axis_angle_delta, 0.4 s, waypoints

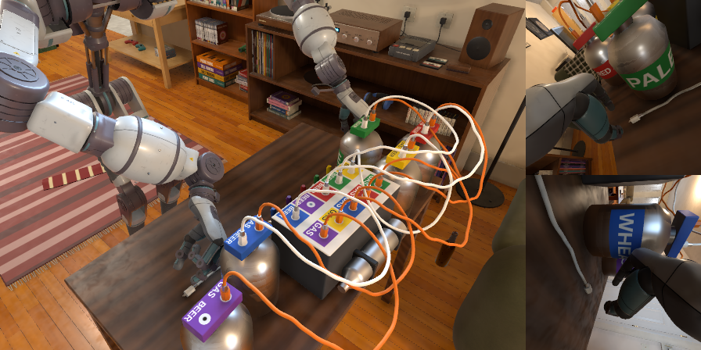R 774 -310 79, 2 -84 -55, 100 -3 7, 24, tips 21 27 153, 22 89 155, 9 55 93. L 785 470 82, 8 9 -99, -100 0 -8, 24, tips 22 -28 153, 22 -89 155, 9 -54 93. Base. Camera 1249 -584 781, -51 59 -63, 76 65 -1

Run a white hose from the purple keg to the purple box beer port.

right position: 0.0 -0.3 0.0; rotation: 0.99 -0.10 0.10 4.3; gripper: 1.9; thumb: 0.1 0.5 0.0; index: 0.1 -0.5 0.0; middle: 0.0 0.0 0.0
left position: 0.0 0.0 0.0; rotation: -0.29 -0.23 0.93 0.1; thumb: -0.1 0.1 0.0; index: 0.0 0.0 0.0; middle: 0.0 0.0 0.0
base: 0.0 0.0 0.0
